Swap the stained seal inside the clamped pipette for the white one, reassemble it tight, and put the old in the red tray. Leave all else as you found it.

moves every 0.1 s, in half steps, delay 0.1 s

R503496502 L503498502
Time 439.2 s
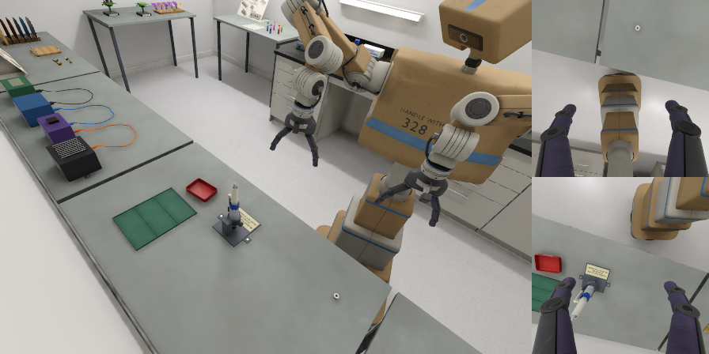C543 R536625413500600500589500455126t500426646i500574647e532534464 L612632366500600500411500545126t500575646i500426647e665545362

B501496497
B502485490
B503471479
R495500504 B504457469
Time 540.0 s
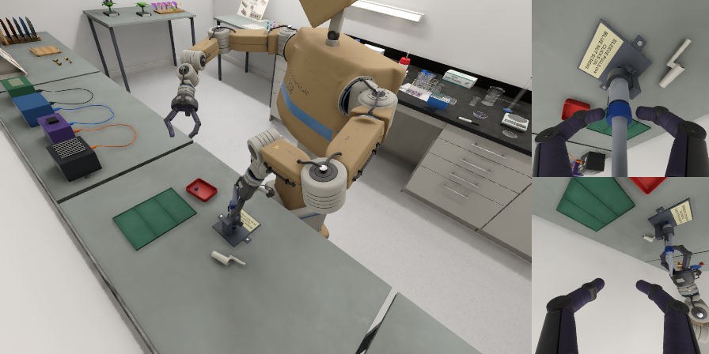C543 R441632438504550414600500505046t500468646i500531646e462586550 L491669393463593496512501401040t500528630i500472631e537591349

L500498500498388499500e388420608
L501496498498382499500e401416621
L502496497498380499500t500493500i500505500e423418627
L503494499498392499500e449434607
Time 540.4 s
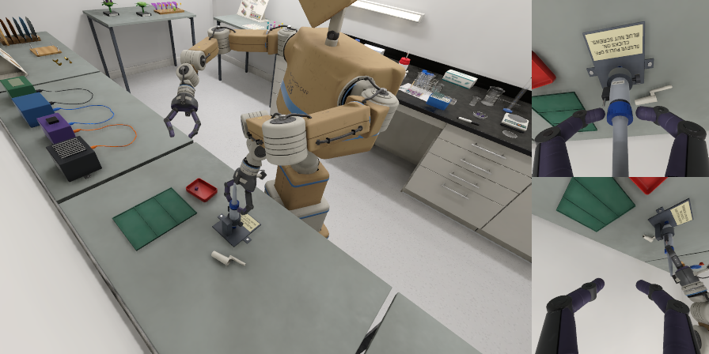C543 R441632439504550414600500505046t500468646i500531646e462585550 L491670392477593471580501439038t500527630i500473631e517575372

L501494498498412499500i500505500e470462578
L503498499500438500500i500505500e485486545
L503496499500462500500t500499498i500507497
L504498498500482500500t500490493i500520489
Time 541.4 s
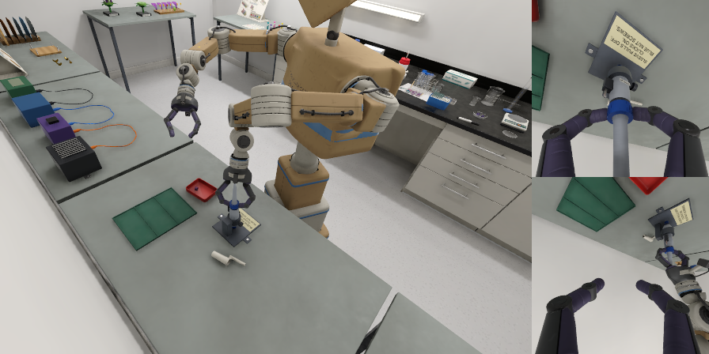C543 R441632439504550413600500505046t500468646i500531646e462586550 L491669392495593462599500486025t500521629i500479630e513570383

L503498499502516501500t500488494i500521489
L503498499500534500500t500490495i500519491
L504498500500556500500i500518491e508482482
L503498499500582500500t500491496i500517492
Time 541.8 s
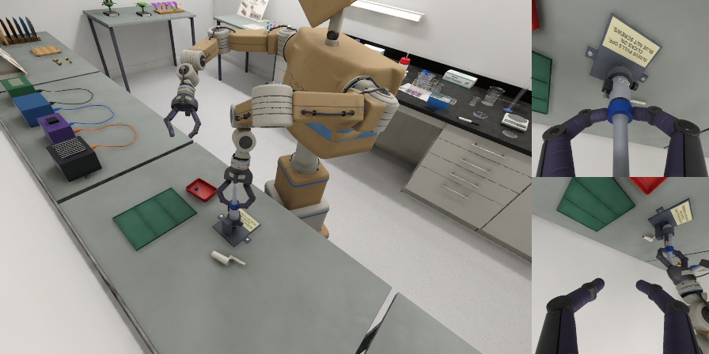C543 R441632439504550413600500505046t500468646i500531646e462585550 L491669392488593464595500469026t500521629i500479630e514568381

L504498500500604500500e529492436
L504498500500614500500i500516492e546516402
L505498499500616500500e568526380
L505498499500616500500t500492496i500515493
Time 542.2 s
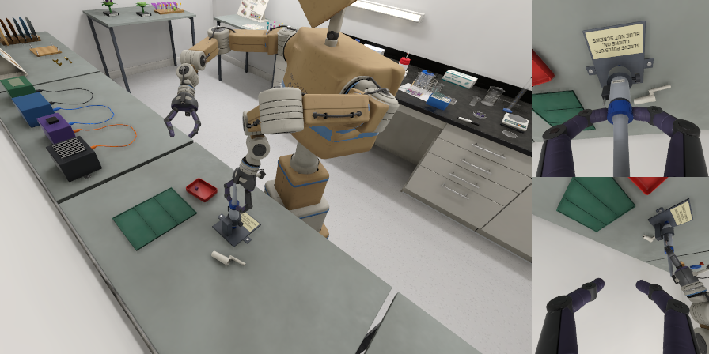C543 R441632439504550413600500505046t500468646i500531646e462585550 L490669392468593481551500414026t500521630i500479630e523569364

L505498499500616500500
L505498499500616500500
L504498498500622500500e579518433
L504498498502626501500e561528452
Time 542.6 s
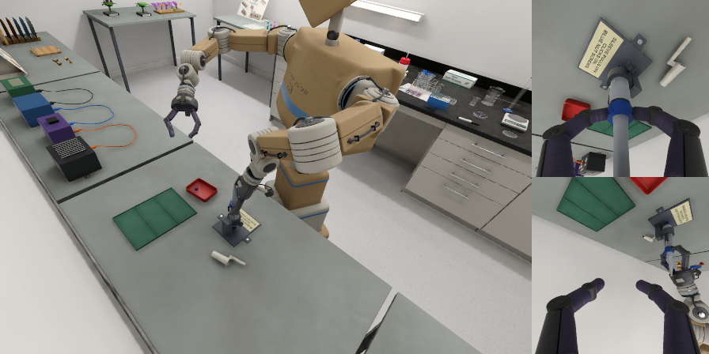C543 R441632439504550414600500505046t500468646i500531646e462586550 L490669393465593510472500404026t500521630i500479630e539572346

L504498498502626501500
L504498498502626501500
L504498498500628500500e457492530
L505498496500626500500
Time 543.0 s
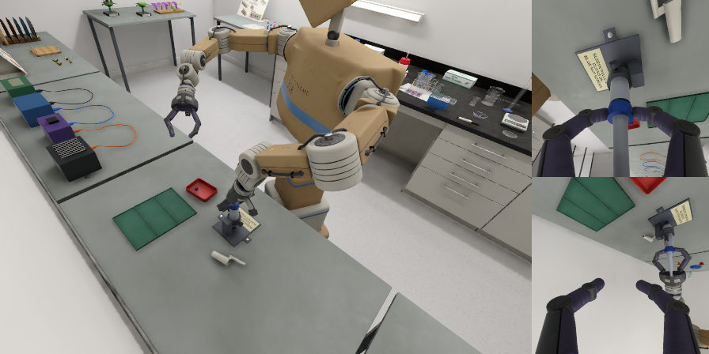C543 R441632439504550414600500505046t500468646i500531646e462586550 L491669394485593535408500461026t500522630i500479630e539573346

L503498495500628500500e423496568
L502498497498626499500e415506585
L502498497498624499500e417512602
L502498497500626500500i500513493e422512612
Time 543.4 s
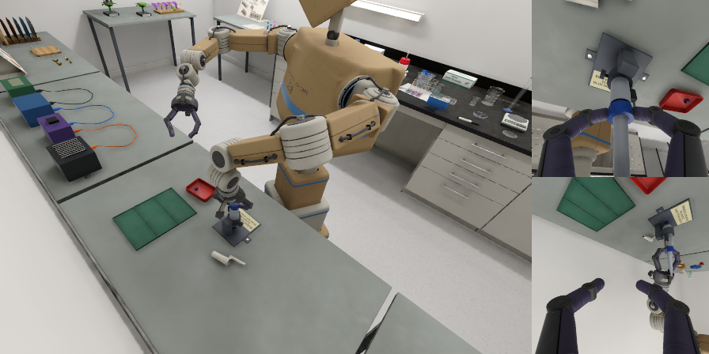C543 R441632439504550414600500505046t500468646i500531646e462586550 L492670394518593532413500549026t500522630i500480630e524573362

L502498497500624500500e434510616
L503498499500624500500t500492496i500513494e445506614
L503496499498626499500t500491496
L503496499498620499500i500513494e472488588
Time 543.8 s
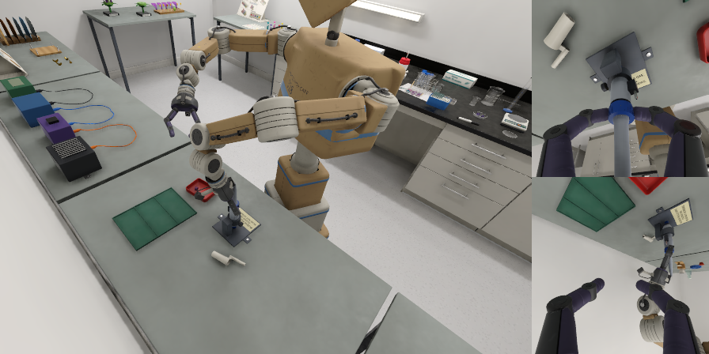C543 R441632439504550413600500505046t500468646i500531646e462586550 L492670393537593508481499598026t500522630i500480630e513573383

L503496499497606501500
L503498499500584500500t500493497i500510495
L503496499500556500500t500498499i500503499
L503498499500532500500t500501500i500499500
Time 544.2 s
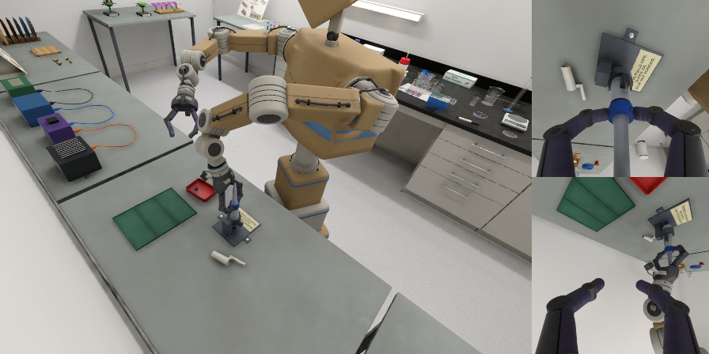C543 R441632439504550413600500505046t500468646i500531646e462586550 L492670392533593482548500588026t500522630i500480630e511569392

L503498499500506500500t500504500i500497500
L503498499500480500500t500505501i500494500
L504498500500452500500t500506501i500493500
L505498499500428500500t500503500i500495500
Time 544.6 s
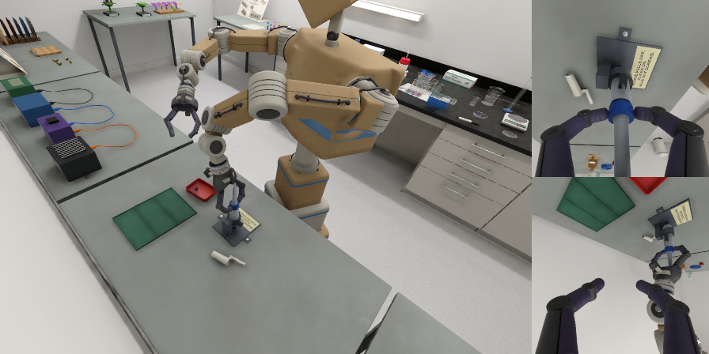C543 R441632439504550413600500505046t500468646i500531646e462586550 L492670392533593482547500588034t500527630i500476630e511570391

L505498499500404500500i500498500
L504498498502388501500t500499499
L505498499502378501500t500499500
L506498497500372500500
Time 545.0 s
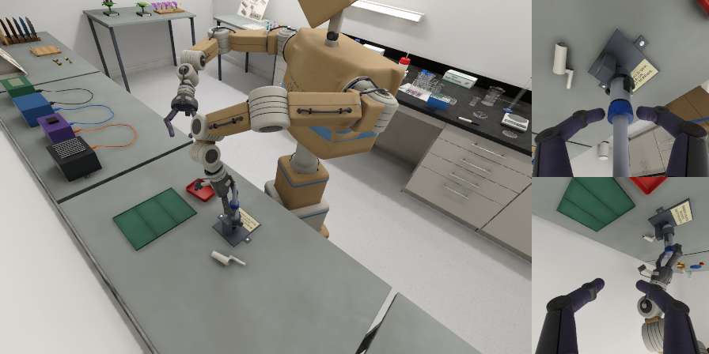C543 R441632439504550413600500505046t500468646i500531646e462586550 L492670393536593508480500598040t500529630i500472631e515575377

L505498499500372500500
L504498500500374500500
L504496500500376500500
L504496500500372500500
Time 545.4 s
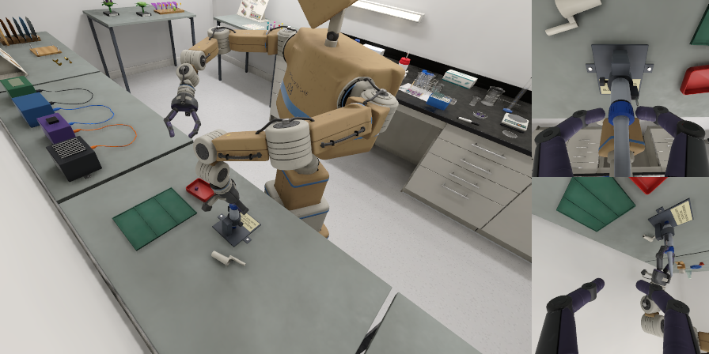C543 R441632439504550414600500505046t500468646i500531646e462586550 L492670394517593533411500546039t500528630i500472631e530582354

L503496499502372501500
L502498501502374501500
L502498501503374499500
L501498503503372499500e538520483
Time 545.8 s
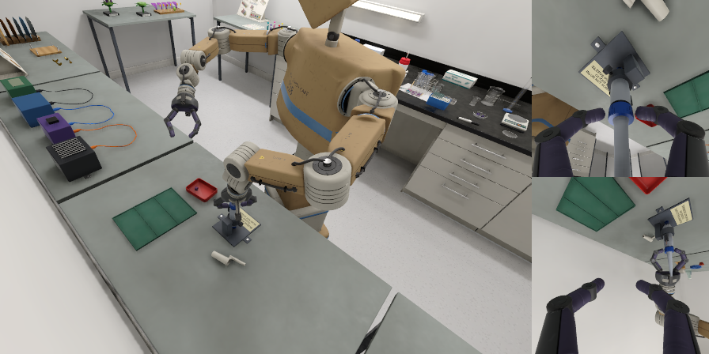C543 R442632438504550414600500505046t500468646i500531646e462586550 L491670393485593534408499460039t500528630i500472631e547590342

L502498504500372500500
L502498504500374500500
L501498503500380500500
L501496503500386500500e416494555
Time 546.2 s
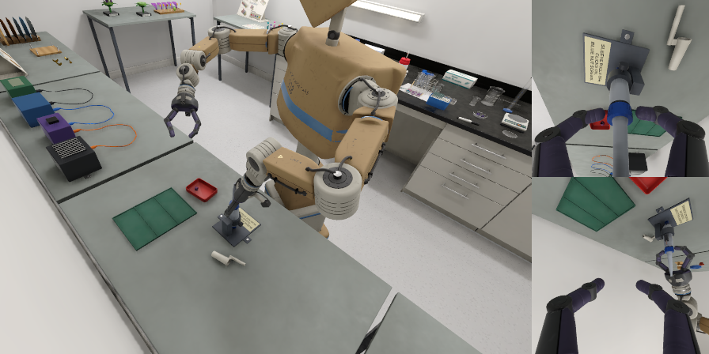C543 R442632439504550414600500505046t500468646i500531646e462585550 L491670393464593510473500404039t500528630i500472631e544592344

L501496503500386500500e393456576
L499496502498388499500e385430597
L501496498498386499500e394414614
L503496499498382499500e410416626
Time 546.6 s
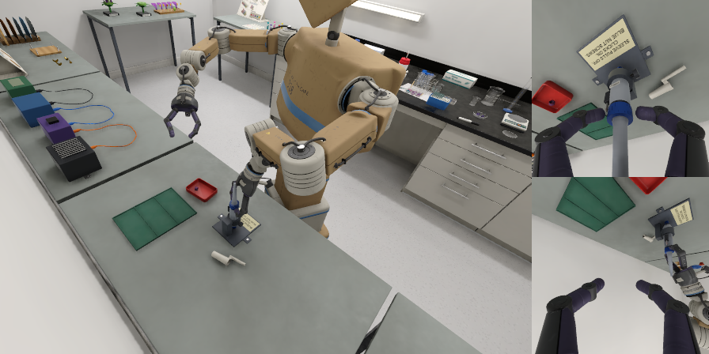C543 R441632439504550414600500505046t500468646i500531646e462585550 L490670393467593483549501413039t500528630i500472631e523581362

L502494497498386499500t500488500i500512500e436426616
L502496497498400499500e461450591
L501496498500426500500t500495500i500506500e479474560
L503498499500450500500t500498497i500508495
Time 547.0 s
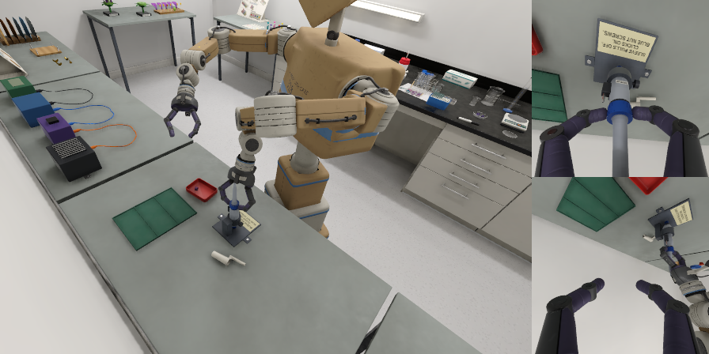C543 R441632439504550413600500505046t500468646i500531646e462586550 L491670392488593464595500468027t500521631i500477632e514570381

L502498497500472500500t500489491i500522485
L504498498t500480486i500531476
hold
L504496500500500500500t500478486i500533477
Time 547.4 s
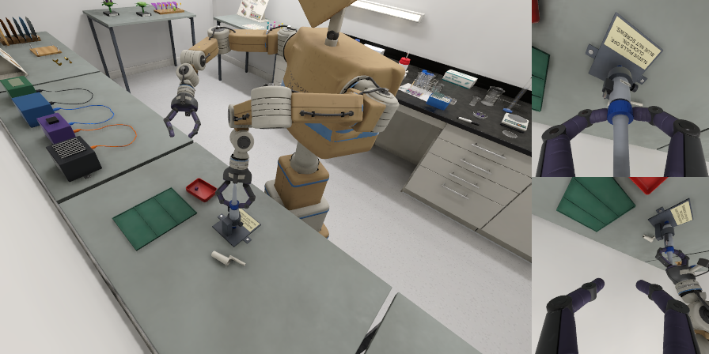C543 R441632439504550414600500505046t500468646i500531646e462586550 L491670392494593463599500485026t500521629i500479629e513570383

hold
hold
L503496499502518501500t500478486e503488495
L503496499500540500500
L503496499500572500500
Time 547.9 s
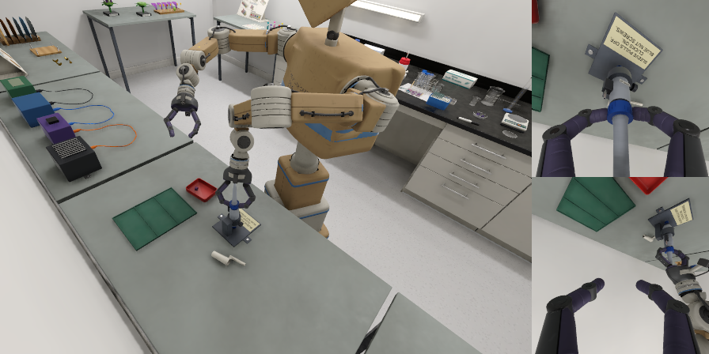C543 R441632439504550413600500505046t500468646i500531646e462586550 L491670392492593464597500477026t500521630i500479630e514569382

L504498498500596500500
L505498499502616501500e538498416
L505498499500622500500e558524386
L505498499500618500500
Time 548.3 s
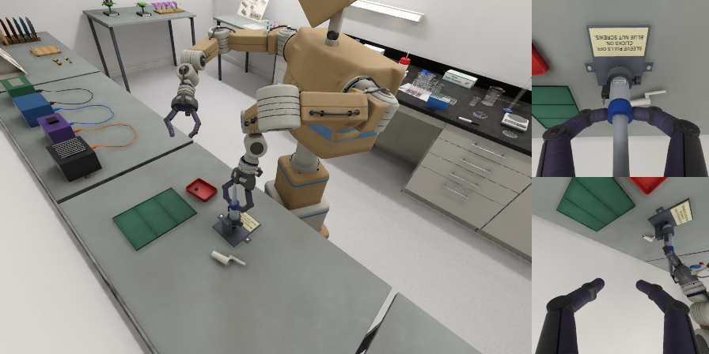C543 R441632439504550413600500505046t500468646i500531646e462585550 L490670392470593478561500420025t500521630i500479630e521568367

L505498499500618500500
L505498499500616500500
L505498499500620500500e581520425
L505498499500622500500e566526446
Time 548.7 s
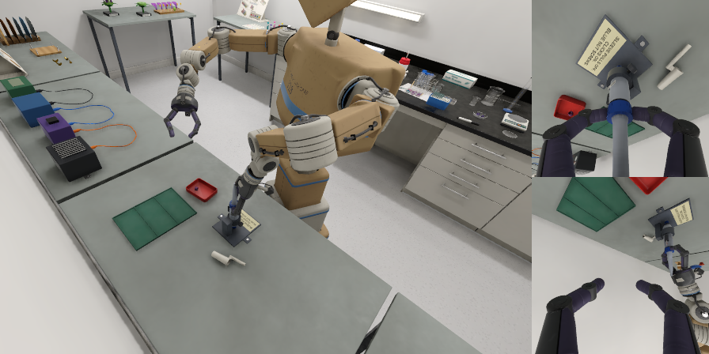C543 R441632439504550414600500505046t500468646i500531646e462585550 L490670393463593507482500402025t500521630i500479630e538572347

L504498498500626500500
L504498498500628500500
L504498498500628500500
L505498496500612500500e457502533
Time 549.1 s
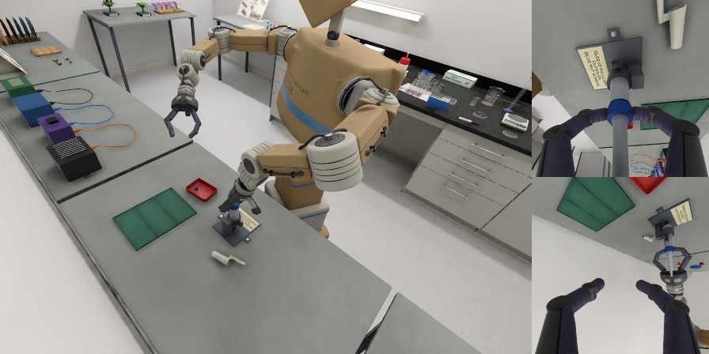C543 R441632439504550414600500505046t500468646i500531646e462586550 L490670394482593533412500452025t500521630i500479630e540572346

L505498496500596500500
L505498496500574500500
L505498496500560500500e460502537
L505498496500550500500
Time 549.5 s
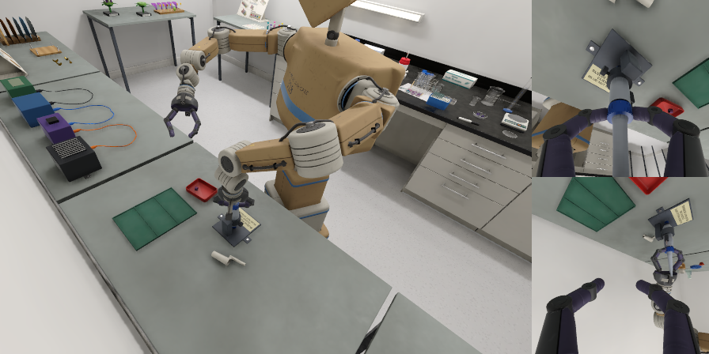C543 R441632439504550414600500505046t500468646i500531646e462585550 L491670394505593537401500514025t500521630i500479630e532572353

L505498496498548499500
L505498496498550499500e461502542
L505498496498548499500
L505498496500548500500e468510542
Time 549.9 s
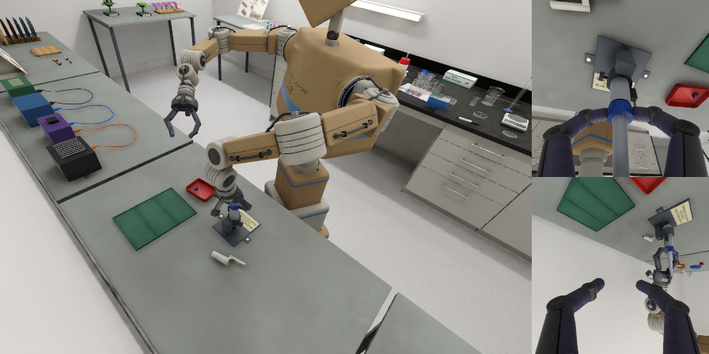C543 R441632439504550413600500505046t500468646i500531646e462586550 L492670394517593533412500547025t500521630i500479630e525572360

L503498495500548500500
L503498495500550500500e467510548
L504498498498550499500
L504496498498550499500e469510553
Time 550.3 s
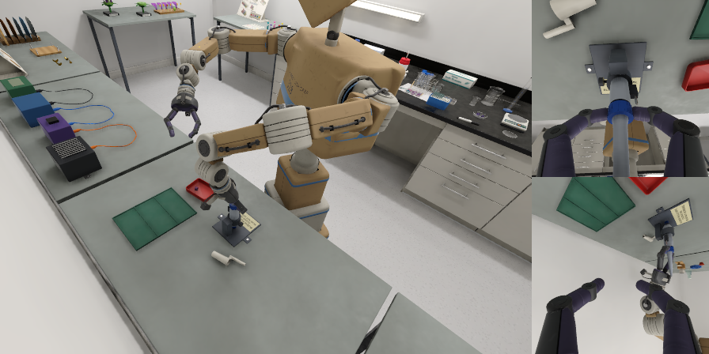C543 R441632439504550413600500505046t500468646i500531646e462586550 L492670394527593525433499574025t500521630i500479630e519573369

L504496498500548500500e474512548
L504498498500540500500
L504496498500528500500
L504498500500498500500
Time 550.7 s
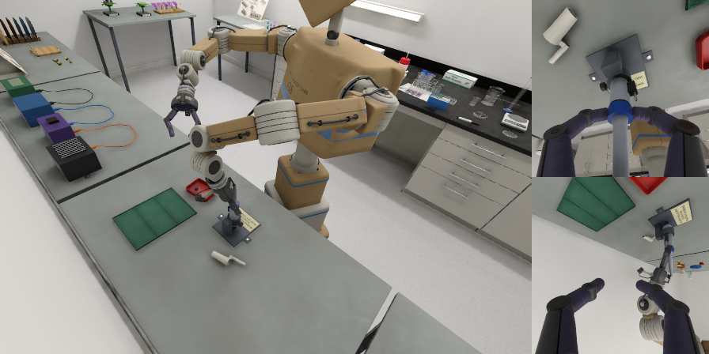C543 R441632439504550413600500505046t500468646i500531646e462585550 L492670393534593516458500591025t500521630i500479631e516574376

hold
hold
hold
hold
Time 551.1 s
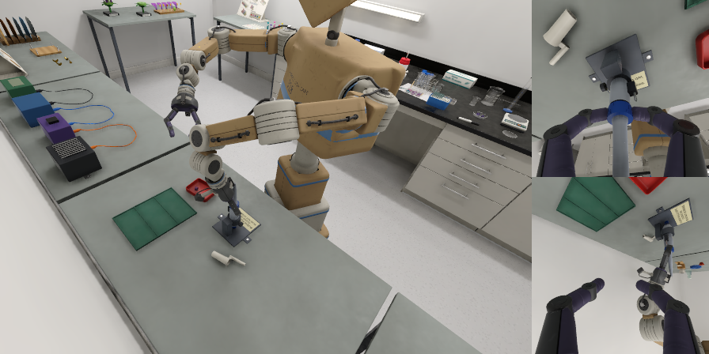C543 R441632439504550414600500505046t500468646i500531646e462585550 L492670393533593517455500590025t500521630i500479631e516574374

L505496499t500481488i500530480
Lt500491496i500515494
L504494500t500501500i500500501
L504492500t500503500i500498500
L504490500t500505500i500495500
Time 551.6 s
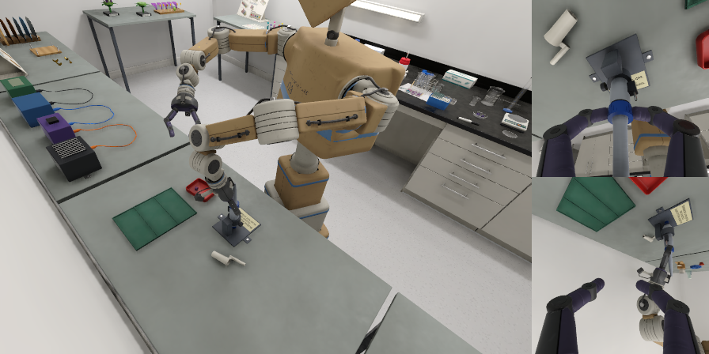C543 R441632439504550414600500505046t500468646i500531646e462585550 L492669393533593517455500589029t500523630i500478632e516574374

L504488500t500509501i500491499
L504478500t500508500i500492499
L504466500t500504499i500495499
L504438500t500501499
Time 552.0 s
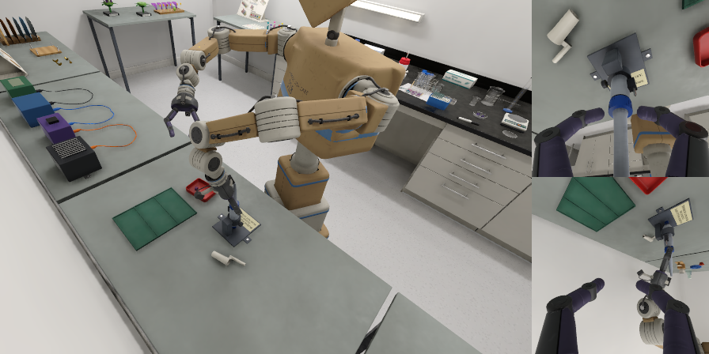C543 R441632439504550414600500505046t500468646i500531646e462585550 L492666393533593517455500589045t500531630i500470631e517571373

L503410499
L505386499i500501500
L506380497500496500500t500497500
L513394487495478504500t500495500i500504499e537430477
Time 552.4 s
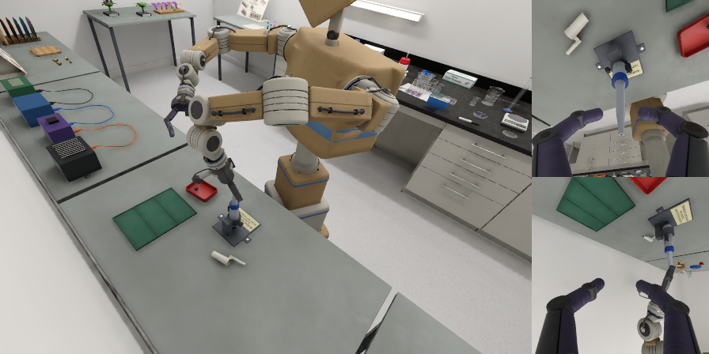C543 R441632439504550413600500505046t500468646i500531646e462585550 L492645393532593517455500589044t500530630i500470631e521557372

L519412472491456511500t500498500i500501500e561434448
L526448460486438515500t500497499i500505498e574460425
L530476453484428516500t500501500i500500501
L528490452479424516500
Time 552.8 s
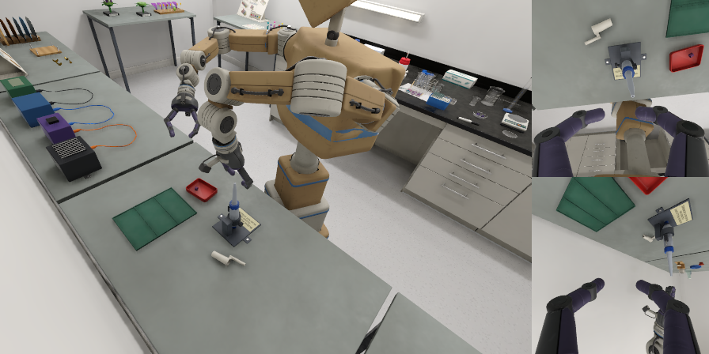C543 R442631439504550413600500505046t500468646i500531646e462585550 L495633386515597518424500565037t500527629i500473630e536548357

L527498451478422513500i500499501
L526498452475422511500e545492471
L526498452473422507500e530482488
L524496459475428504500e514484499
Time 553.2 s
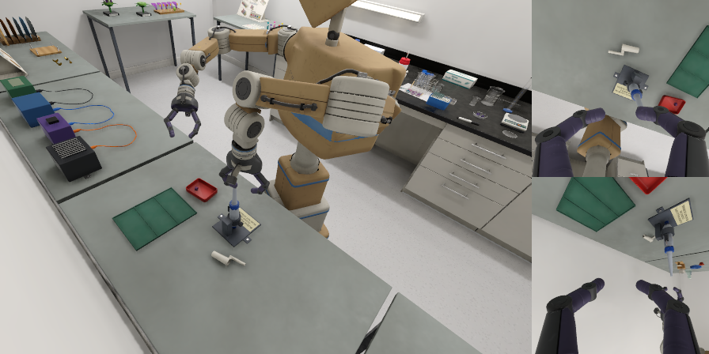C543 R442632438504550414600500505046t500468646i500531646e462585550 L500633375501600505401500516039t500528630i500472631e546547349

L522498462479436499500e503486506
L519498472483452497500e495482513
L512498479488466497500e492486514
L508496491492482498500
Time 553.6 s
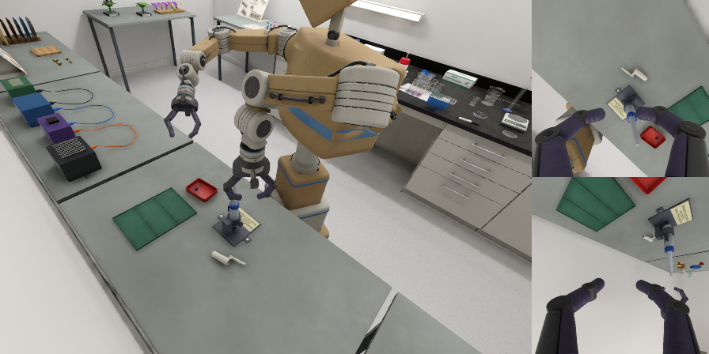C543 R441632438504550414600500505046t500468646i500531646e462585550 L503633368501600493402500479039t500528630i500472631e547544350

L506498497496492500500
hold
L502498501500500500500
hold
